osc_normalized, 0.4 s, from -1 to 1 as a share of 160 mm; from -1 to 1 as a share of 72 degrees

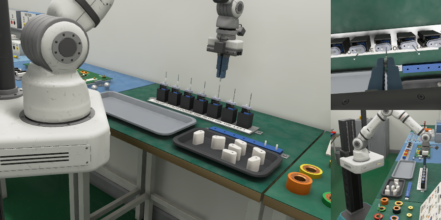R 586 264 967, -1 0 -100, 58 -81 0, 4. Base. Camera 97 -739 1212, 27 90 -33, 96 -26 7

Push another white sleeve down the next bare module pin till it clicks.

[-0.004, -0.005, -0.060, 0.000, 0.000, 0.000, 1.00, 0.000, 0.000, 0.000]
